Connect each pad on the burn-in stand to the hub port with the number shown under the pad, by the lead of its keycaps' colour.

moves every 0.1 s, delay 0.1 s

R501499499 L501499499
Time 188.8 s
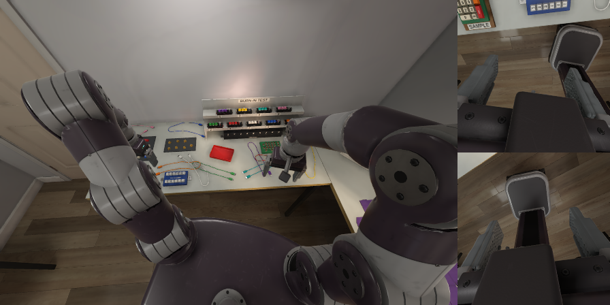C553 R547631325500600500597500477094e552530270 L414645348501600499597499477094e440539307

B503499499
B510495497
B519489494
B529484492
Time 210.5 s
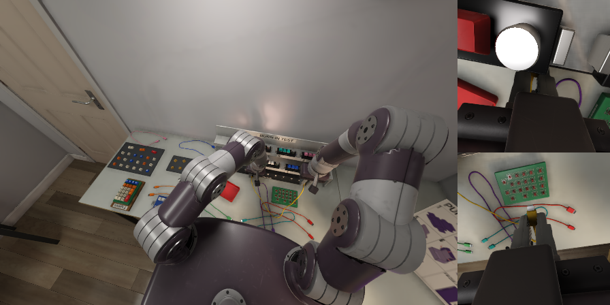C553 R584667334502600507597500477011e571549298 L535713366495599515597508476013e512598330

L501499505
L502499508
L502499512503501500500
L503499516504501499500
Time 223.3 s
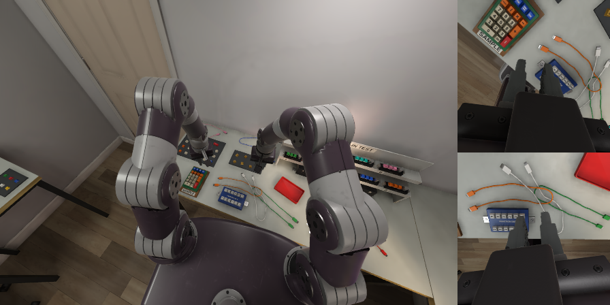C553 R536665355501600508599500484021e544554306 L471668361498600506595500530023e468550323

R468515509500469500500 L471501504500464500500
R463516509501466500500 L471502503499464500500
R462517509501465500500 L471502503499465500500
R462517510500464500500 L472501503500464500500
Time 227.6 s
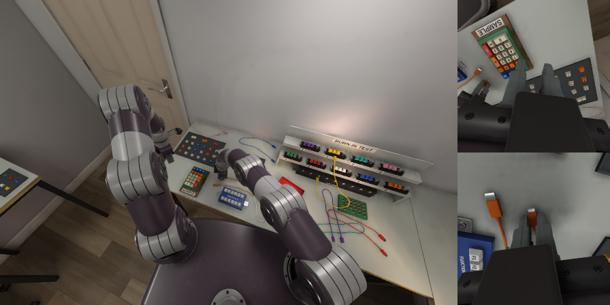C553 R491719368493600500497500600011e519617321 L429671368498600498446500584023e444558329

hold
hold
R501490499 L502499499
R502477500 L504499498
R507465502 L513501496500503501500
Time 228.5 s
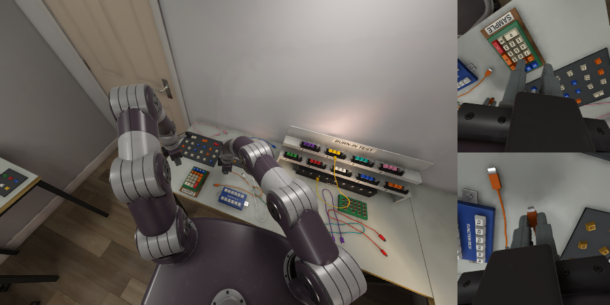C553 R499703371493600501497499600011e522601323 L441674365496600497455500589023e449558330

R550479517499500498500 L550513488499514502500
R551479517 L550514488499514502500
R550479517500500498500 L549516488500514501500
R550480517 L546521488500514501500
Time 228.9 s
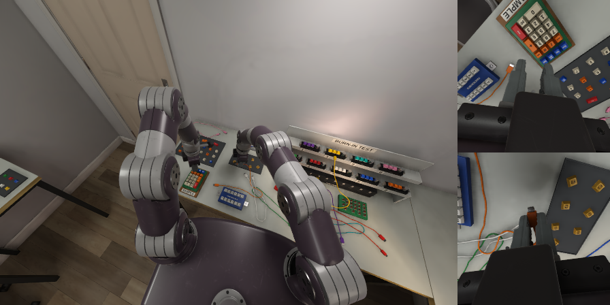C553 R519694378495600500497500600011e534594325 L461681360491600497474500597023e463560331

R549481516501499498500 L542526489500513502500
R541483514 L538532491500513502500
R530487510 L533535492499513501500
R517493505 L526531493500511501500
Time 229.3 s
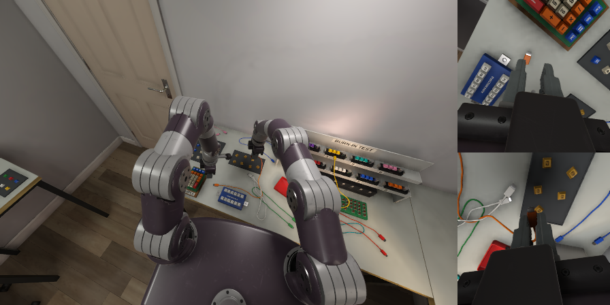C553 R538687385496600501496499600011e545590327 L478693356487599499494500600023e477569333

R506497501 L519524494500508501500
L511513496500505500500
hold
hold
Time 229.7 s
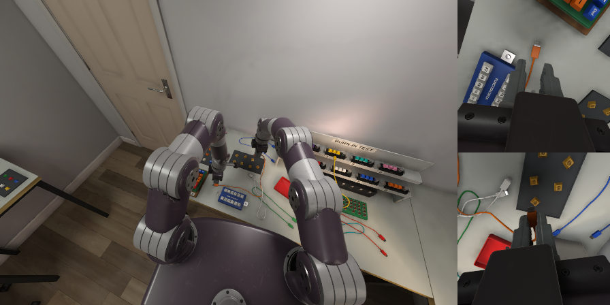C553 R541686386497600501496499600011e547590327 L485701354486599500504501600023e485578334

hold
hold
hold
L500500500
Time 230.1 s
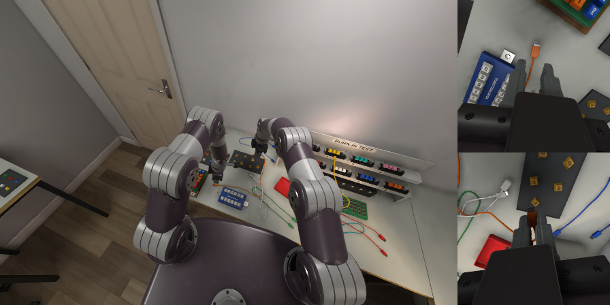C553 R541686386497600501496499600011e547590327 L485701354486599500504501600023e485578334

R499499499 L499500500
hold
hold
hold
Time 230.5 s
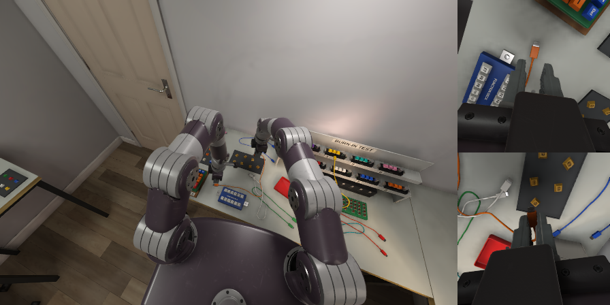C553 R541686386497600501496499600011e547590327 L485702355486599500504501600023e485578334

L500514500501502500500
L501530500501503500500
L500537499500503500500
L500535499
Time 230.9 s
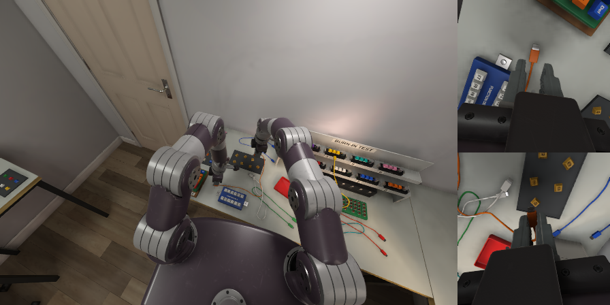C553 R541686386497600501496499600011e547590328 L485710355486599501507500600023e485584336

L500527499
L500516499
L500510498
L500506498
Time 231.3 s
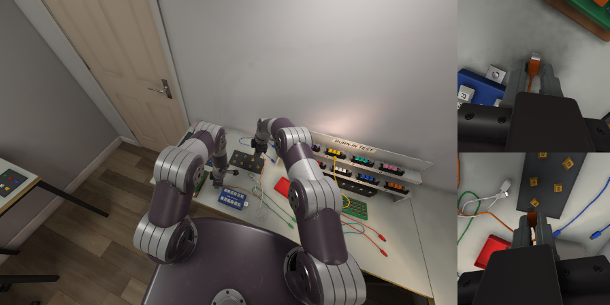C553 R541686386497600501496499600011e547590327 L485720355486599501508500600023e486595337

L500504499
L500504499500500500477
hold
hold
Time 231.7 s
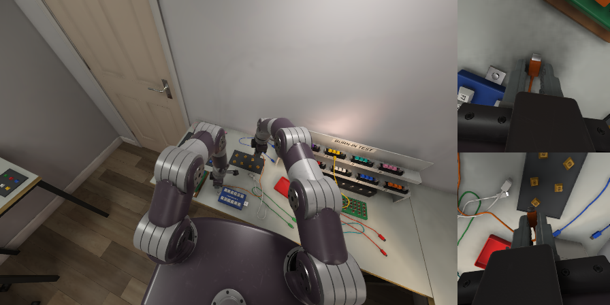C553 R541686386497600501496499600011e547590328 L485720355486599500508501600013e486596338

hold
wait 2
L499491500
R499497499500501500500 L498477501500501500500
R491488498500505500500e499498500 L492463503500505500500e493465501
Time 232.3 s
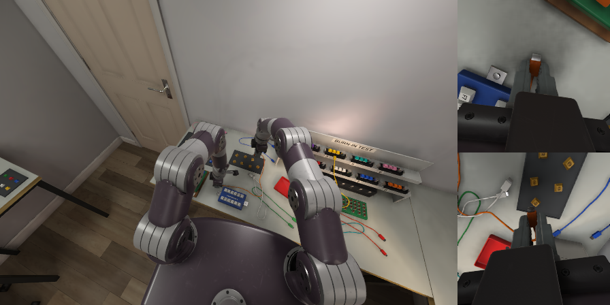C553 R541686386497600501496499600011e547590328 L485719355487599501508500600013e486595338

R482478496500509500500 L485456505500509500500
R474469494500514500500 L478453508500513500500
R472465492500518500500 L473454511500516501500
R485469488500520501500 L470453513500517501500
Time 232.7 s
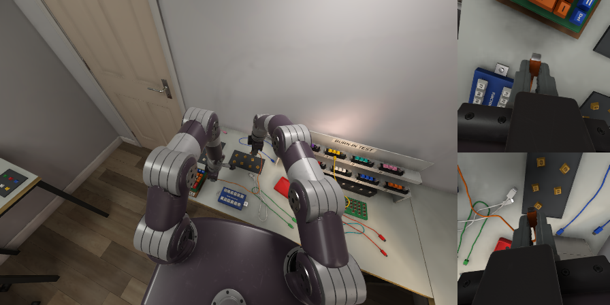C553 R534678385497600501509499600011e543585325 L479702358488599503520500598013e480578337

R504478482500520501500 L472454513500517501500
R526487475499521501500 L481458511500518501500
R541494470499521501500 L494464506500518501500
R548497467500521501500 L516474498500518501500
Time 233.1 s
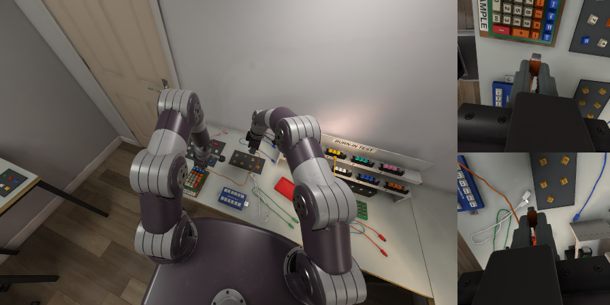C553 R535669378497600503538499592011e545572319 L469684364489599506544499590013e471562333

R549497467500520500500 L536484490500518500500
R550498466499520500500 L548490486500518500500
R549498467499521500500 L553493484500517499500
R549498467500521500500 L555494483499517499500
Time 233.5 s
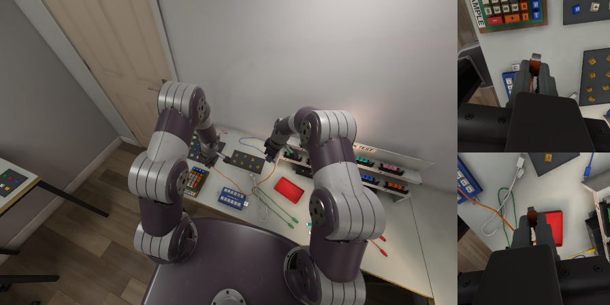C553 R554668365496600504564499577011e555562312 L480676361490599510566499575013e477556327

R548498468500520499500e527483489 L555494483499518499500e517499492
R548498467500520499500 L556495483500518499500
R548498467500521500500 L556495483500518499500
R548499467500521500500 L556495482500518499500
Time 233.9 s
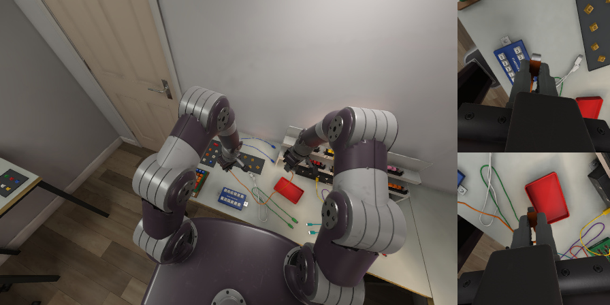C553 R574668352497600506584499554011e566556306 L503674355493599511583500556013e490556320

R548498468499520499500 L555494482500517499500
R548498467499520499500 L555494483500517499500
R548498467500521500500 L555494483499518499500
R548498468500521500500 L554494483499518499500
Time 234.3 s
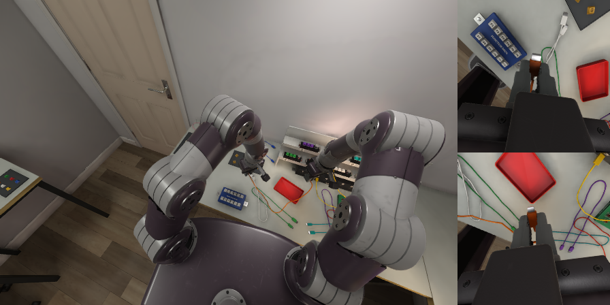C553 R594668338498600507596500526011e577553298 L526672348496599513595500533013e502556314

R548498468500520499500 L555494483499518498500
R547498468500520499500 L554495484500518498500
R545498469500520499500 L554494483500518499500
R539498474499517499500 L554494483500517499500
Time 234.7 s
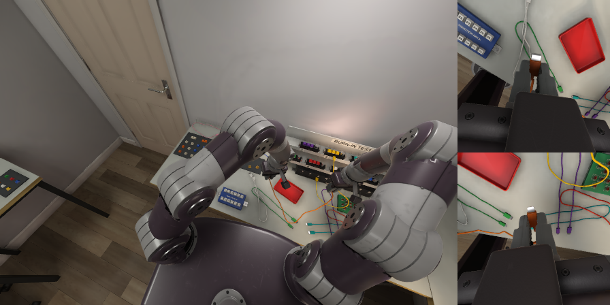C553 R614667325500600508600501496011e588553290 L549670341500599513600499507013e511560308

R530498480499512499500 L552494484499517499500
R516499489500507499500 L543495487499514499500
R505499496 L532496490500511499500
L517498494500506498500
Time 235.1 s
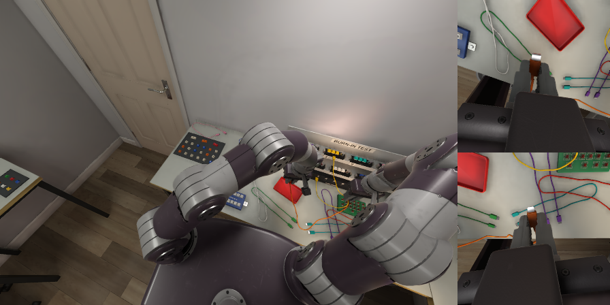C553 R627667317501600508597500477011e593553285 L570667334503599512599499483013e520566304

hold
hold
L499499500500500500500
hold
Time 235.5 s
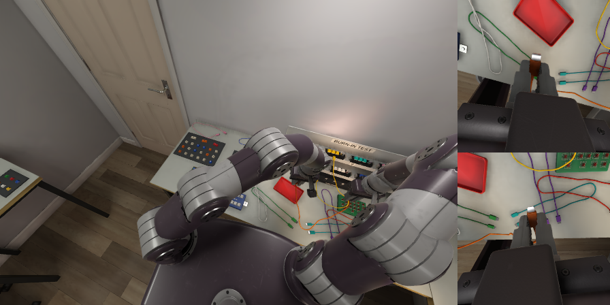C553 R627667316502600508597500477011e594553285 L575667333505599511597498478013e522568303

L499499499
hold
hold
R498498499 L498499499
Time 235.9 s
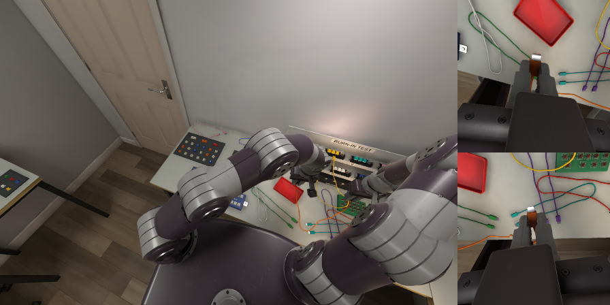C553 R627667316502600508597500477011e594553285 L575667333505599511597498478013e522568303

R497498500 L497499499
hold
hold
R499499499
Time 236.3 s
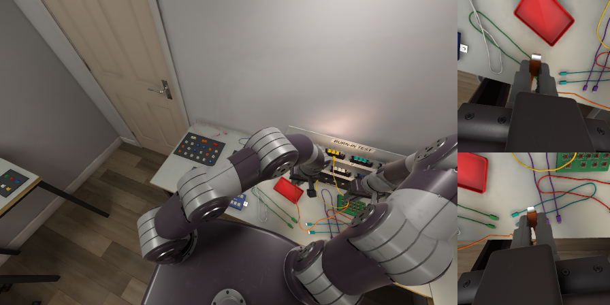C553 R627666316502600508597500477011e594553285 L575667333505599511597498478013e522568303

hold
B501498499
B503491498
B507481495
B511471492
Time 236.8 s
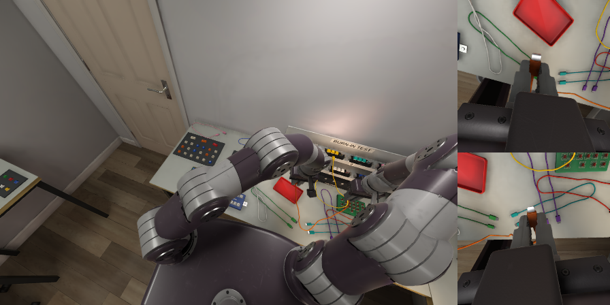C553 R627666316502600508597499477011e595553285 L575667333505599511597498478013e523568303

R503501499500500501500 B514462489
B516454487
B518448485
B520443484
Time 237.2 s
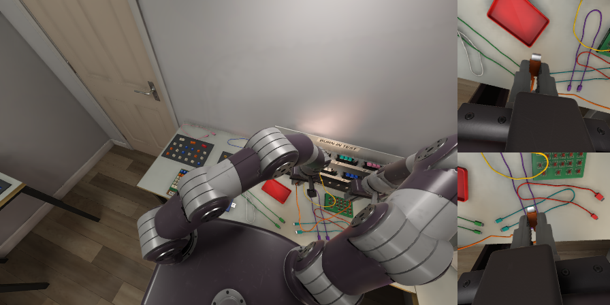C553 R627666316502600508597500477011e594553285 L575667333505599511597498478013e523568303

L500499499 B521441483
B522438483
B522439483
B522440483
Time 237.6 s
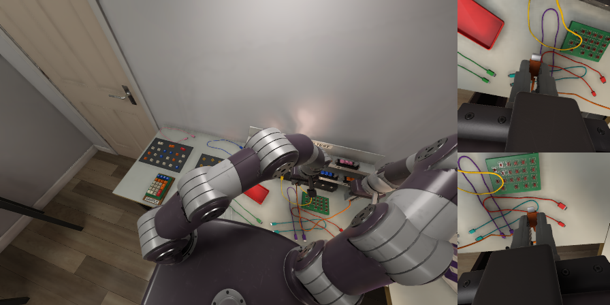C553 R627667316501600508597500477011e594553285 L575667333505599511597498478013e522568303

B520445484
B518449486
B515457488
B513464490
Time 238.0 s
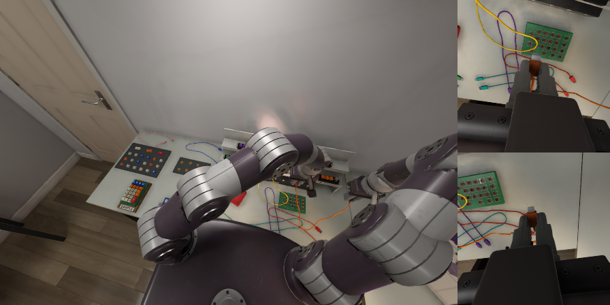C553 R626667316501600508597500477011e592553285 L574667333504599511597498478013e521567302

B510473492
B506484495
B502493498
hold
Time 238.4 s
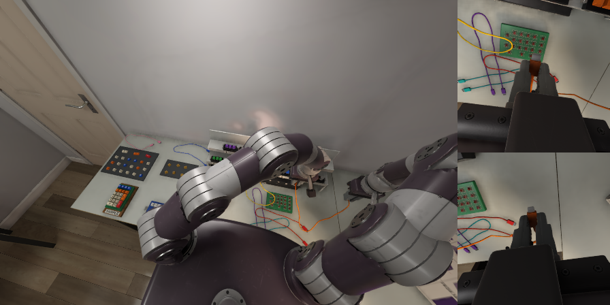C553 R625667316501600508597501477011e591553285 L573667333504599511597498478013e520567303

hold
hold
hold
hold
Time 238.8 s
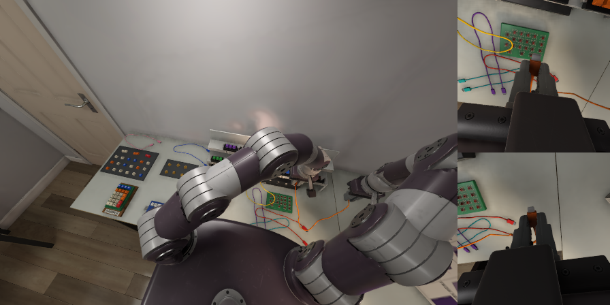C553 R627666316502600508597500477011e594553285 L575667333505599511597498478013e523567303

R500499500
hold
hold
hold
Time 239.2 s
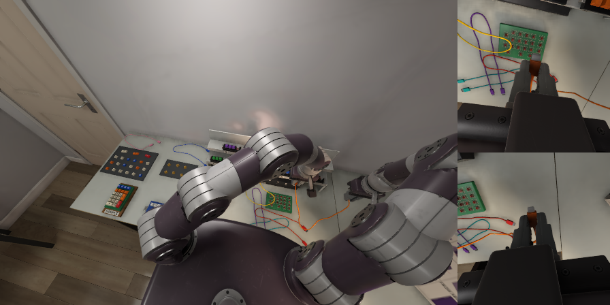C553 R627667316501600508597500477011e593553285 L575667333505599511597498478013e522568303

hold
hold
hold
hold
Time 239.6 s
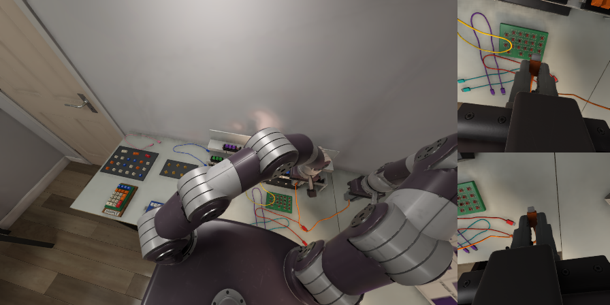C553 R627666316502600508597500477011e594553285 L575667333505599511597498478013e522568303

hold
hold
L499511501
L500524502
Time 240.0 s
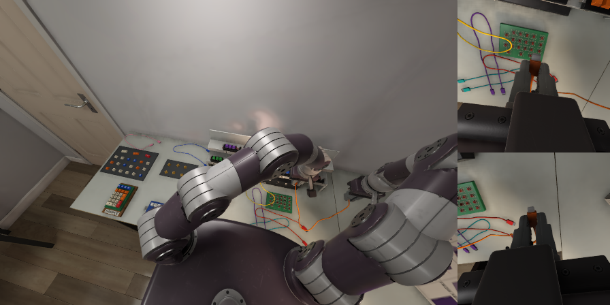C553 R627666316502600508597500477011e594553285 L575667333505599512597498478013e522568303

L500537504
L500545505
L500550506
L501551506
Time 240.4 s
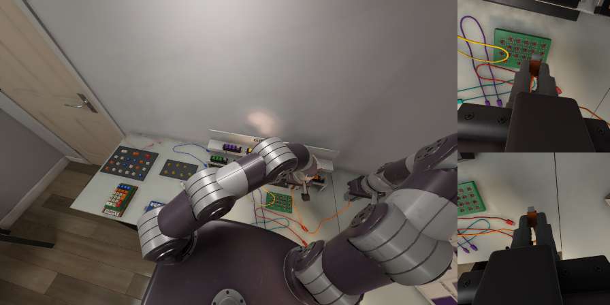C553 R627666316502600508597500477011e594553285 L575685335504599511597499478013e526578306

L501549506
L501547507
L500541509
L501533511
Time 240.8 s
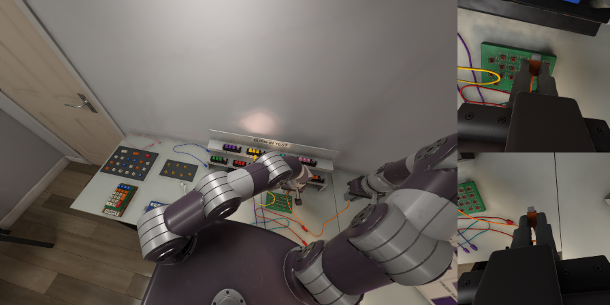C553 R627666316502600508597500477011e594553285 L576706338504599511597499478013e529597309

L502520511
L500511508
L500504504
L499500501501500500500
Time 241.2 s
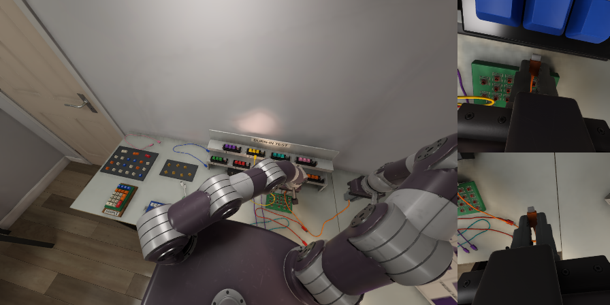C553 R627666316502600508597500477011e594553285 L577714342504599511597498478013e529609311

hold
L499499499
hold
L501499502
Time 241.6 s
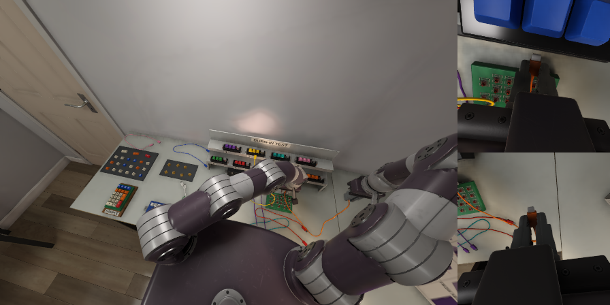C553 R627666316502600508597500477011e594553285 L577714343504599512597498478013e529610311

L502498505
L501498505
L501498505500500500500
L499499504
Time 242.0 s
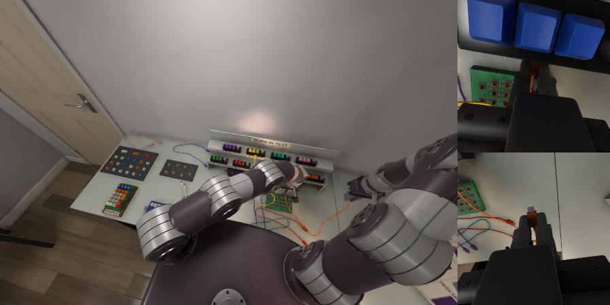C553 R627666316502600508597500477011e594553285 L578714344504599512597498478013e529612312

L499499504
L501498506
L501498509
L501498511502500499500
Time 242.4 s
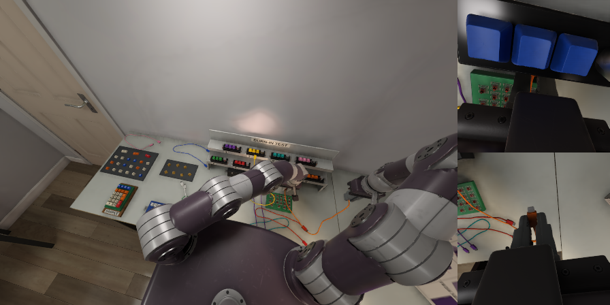C553 R627666316502600508597500477011e593553286 L579714347504599511597499478013e528614313

L502498512503500499500
L502498514
L503498517504500499500
hold
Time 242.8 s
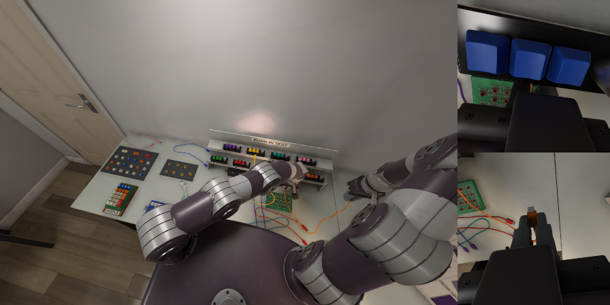C553 R627666317502600508597500477011e594553287 L579714349503599511597499477013e528617316

L503498516504499498500
L502498510503499498500
L500498504502499498500
L499498500501499499500
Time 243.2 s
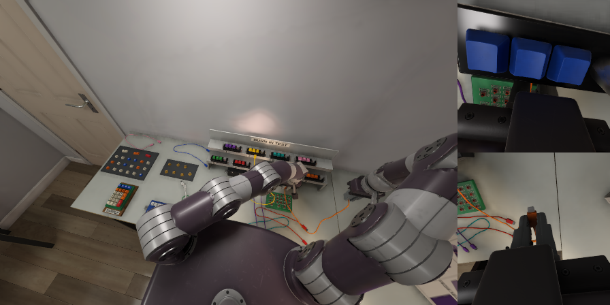C553 R627666317502600508597500477011e594553287 L579714349504599511597499477013e528617315

L498498498
L498498498
hold
hold
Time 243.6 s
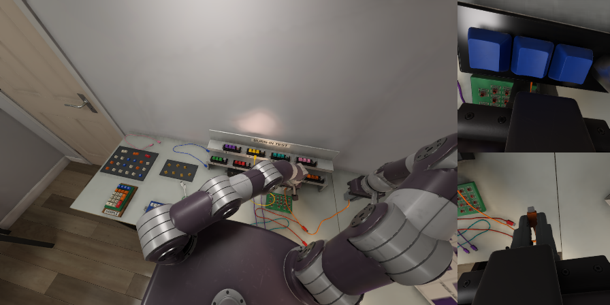C553 R627667316502600508597500477011e593553285 L579714347504599512597499477013e528614313

L499498499
L499499500500500500510
hold
hold
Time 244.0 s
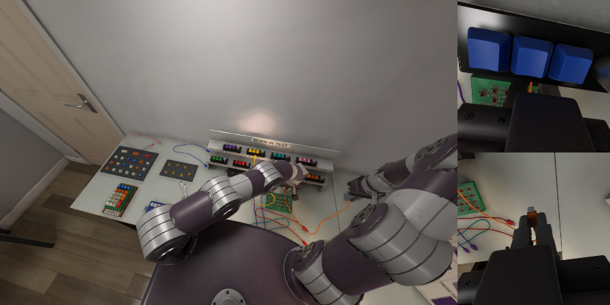C553 R627666316502600508597500477011e594553285 L579714347504599512597499477023e528615313

hold
L499498499
L498492496
L497482492
L496469489
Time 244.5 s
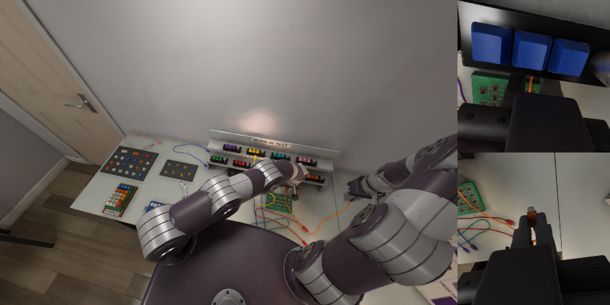C553 R627666316502600508597500477011e594553285 L579712346504599512597498477023e529613313

L496458487
L496450487
R497499500 L496445487
R487498507 L494445486
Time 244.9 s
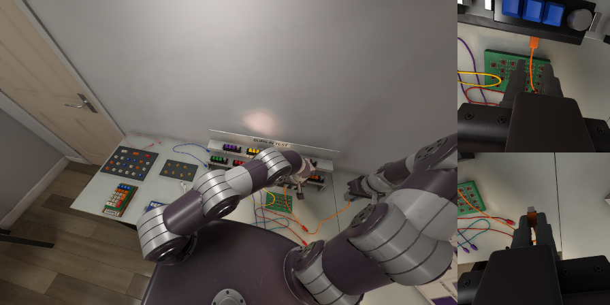C553 R627666316501600508597500477011e594553285 L578694342505599512597498477023e528594310

R476498515 L492447486499500501500
R464499522 L482455488498500501500
R458501526500501500500 L470465489498500502500
R463511526 L458475490497500502500
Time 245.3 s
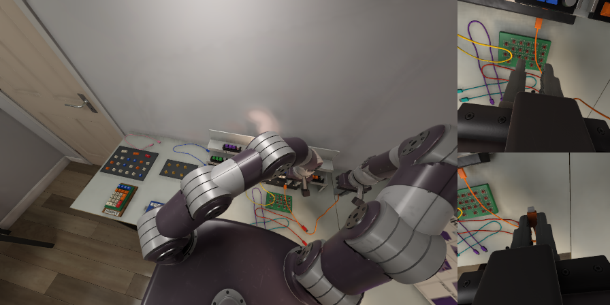C553 R615667324502600507597500477011e588552289 L572674337505599511597498477023e523574306

R473523523 L451484490497500502500
R487537519 L455490491497500502500
R497546516 L464493493498500503500
R502545515 L480496496
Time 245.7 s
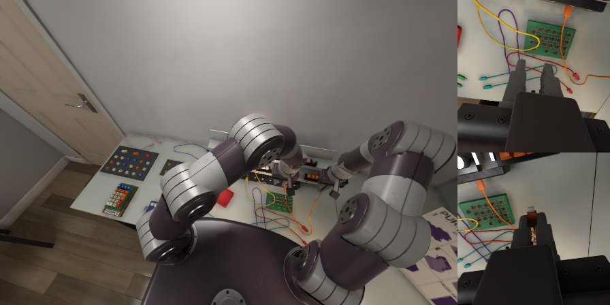C553 R607679333502600507597500476011e586559299 L555668333503600508597499477023e514560305

R503538514 L492498499499500501500
R503526512
R502515509
R500505505
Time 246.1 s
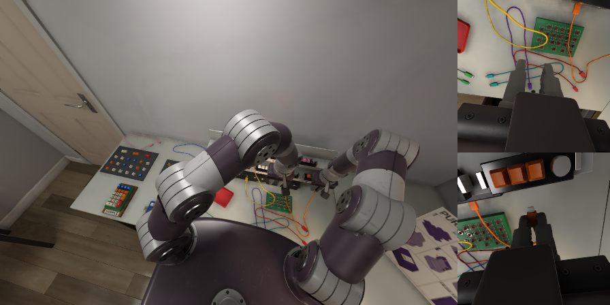C553 R608693339502600507597500476011e589573307 L551667332502600507597500477023e511558304

hold
hold
hold
hold
hold
